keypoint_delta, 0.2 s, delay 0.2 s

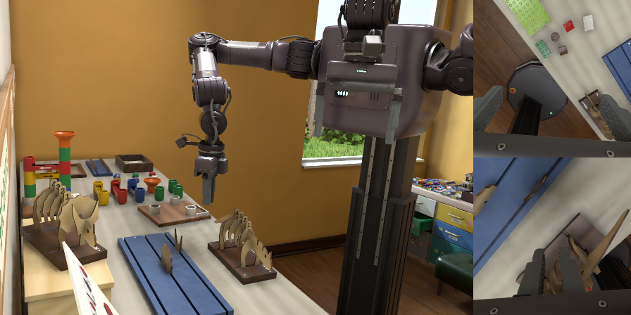R -51 348 1061, 0 100 0, 28 0 96, 16. L 212 99 723, 1 100 0, -97 0 24, 110. Camera 512, 1 21 98, 100 -7 0

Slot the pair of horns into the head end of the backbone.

R458522491490500505510500496 L500500500
